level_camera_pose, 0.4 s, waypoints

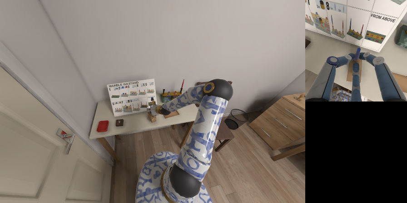R -13 672 575, -39 70 60, 92 35 18, 16, tips 0 -12 146, 12 8 148, -19 11 147. Base. Camera 1598, 0 70 71, 100 0 0
R497668394461570560592535518016t500500500i500500500m500500500 B500500500

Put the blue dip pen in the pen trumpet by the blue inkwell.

R497662394461570560592535518001t500503499i495496498
